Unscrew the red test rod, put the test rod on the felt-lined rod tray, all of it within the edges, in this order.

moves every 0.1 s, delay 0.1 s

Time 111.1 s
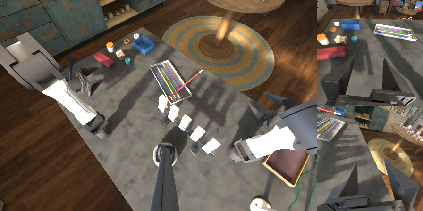C562 R606629329472538588580458543075 L429631365572542555552519417075

hold
L500500502501500501500
L500500505502501502500
R500500500 L501500510504502504500
L503499517506504506497
L506497526510507509500
L508494536514509512500
L513492544519511514500
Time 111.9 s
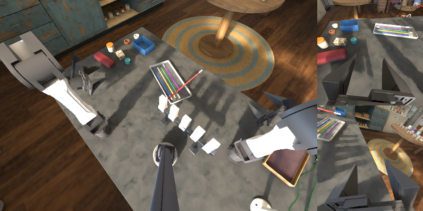C562 R606629329472538588580458543075 L432631370573544552545526414072

L520489550523513514496
L529486553525515512500
L537483553527516510500
L545482551528517507500
L551482548529518505496
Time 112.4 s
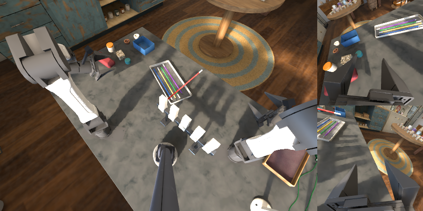C562 R606629329472538588580458543075 L444628385577543547520554418068

L557481543529519502500
L563479538530520500500
L569478531531521498500
L575478522531522496496
L579479512531523494500
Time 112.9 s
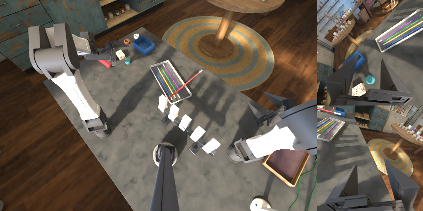C562 R606629329472538588580458543075 L469624396587532537499577436060

L582479503531523492500
L582481493530524490500
L582482483530525488496
L579485474528525487500
L575488466526525487500
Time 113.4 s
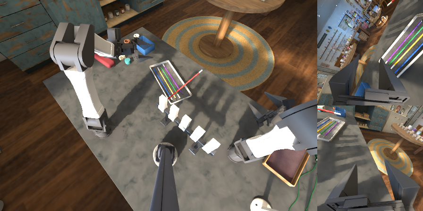C562 R606629329472538588580458543075 L499621391597515516492593463056

L567492460524524487500
L559494457521523487500
L550498457518521487500
L542500458516519488497
L535502460513516489500
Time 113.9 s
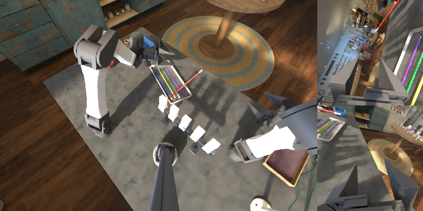C562 R606629329472538588580458543075 L522622375600502491497599484053

L529502463511514491500
L523502468510512492500
L518503474508510493500
L514504480505508495500
L510505486503506497500
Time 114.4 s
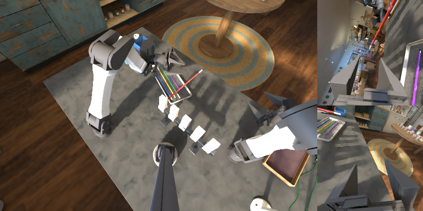C562 R606629329472538588580458543075 L531623364597495477503600494053

L506504491
L504503495
hold
hold
L509501492503501497484
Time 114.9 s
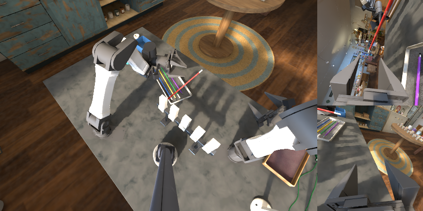C562 R606629329472538588580458543075 L532624362597494475504600495053

L517499485505499495500
L524498476505499494500
L528499471504499495500
L525501472503499496500
L519502478
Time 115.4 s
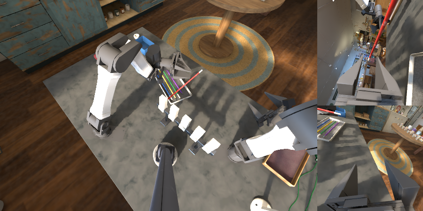C562 R606629329472538588580458543075 L539622353596491472509600498037

L512501486502498498500
L507501492502498498463
L504500496
hold
hold
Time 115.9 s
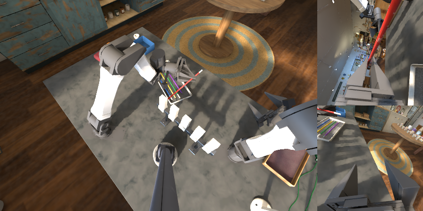C562 R606629329472538588580458543075 L542622350595490472510599499005

L501502499501499500500
hold
L501504499501499501500
L502516499503499508500
L501530499507499517500
L496541497514499528500
L489551495522499540500
L480554495532499552500
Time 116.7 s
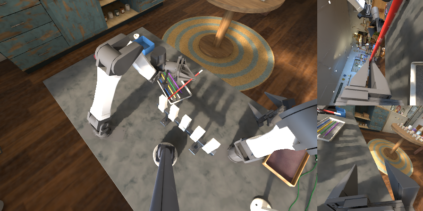C562 R606629329472538588580458543075 L543623350596500472502600507005

L471553495541500562500
L466547501550499569500
L462539508556497573500
L459531512560496574500
L457521516562494573500
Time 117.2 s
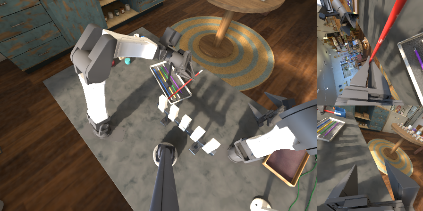C562 R606629329472538588580458543075 L543625351582556490456573552005

L456512517562493572500
L456504518560492570500
L459495517559493568500
L465488516559493564500
L473485514556495559500
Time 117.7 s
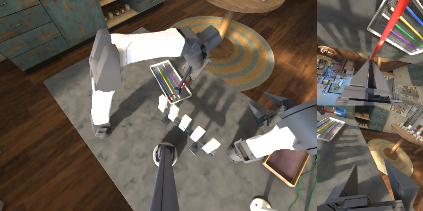C562 R606629329472538588580458543075 L541626353530583546432485572005

L483484511551497552500
L493488509540498539500
L502492507527500526500
L506495506515500512500
L508497505506500501500
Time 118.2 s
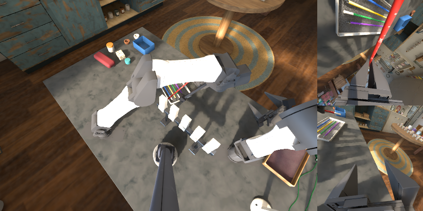C562 R606629329472538588580458543075 L539625355492558581456425549005

L509498504
hold
hold
L515504497493502487533
L521509491482504478500
L526510485468506466500
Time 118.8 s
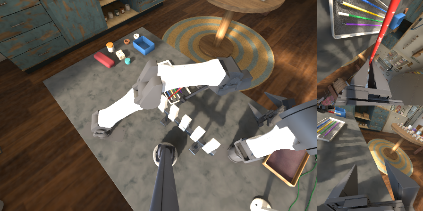C562 R606629329472538588580458543075 L540626355492557582456424548025

L527501481456507456500
L530490480446507446500
L533483478442509440500
L533478478441510438500
L531474477441511437500
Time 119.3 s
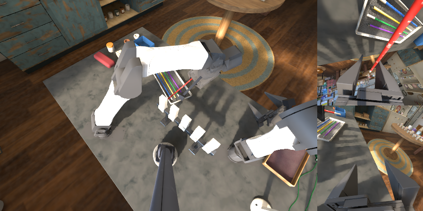C562 R606629329472538588580458543075 L542628353526584547435480573038

L529468478442512436500
L526462481443512435500
L520454485445512434500
L514447489448512434500
L505446488452512436500
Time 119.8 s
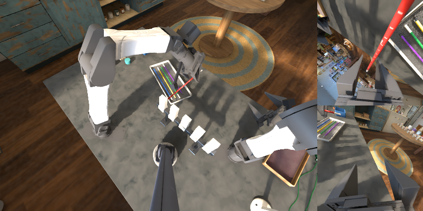C562 R606629329472538588580458543075 L545626352578563495451565558038

L496448486457512440500
L491458484463511449500
L489476485468510460488
L489494487475508473500
L491503490481505483474
